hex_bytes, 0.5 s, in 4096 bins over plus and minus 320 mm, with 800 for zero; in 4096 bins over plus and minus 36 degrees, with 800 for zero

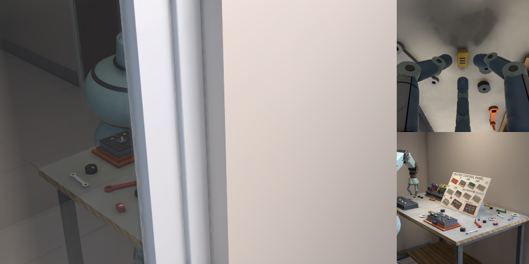R 460 867 2098, 0 100 0, 13 0 -99, 35, tips 0 -26 147, 22 12 147, -22 13 147. Base. Camera 905, -2 44 90, 100 4 0

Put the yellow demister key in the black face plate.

80380286F800800800C10800800800800800800800800800800800800
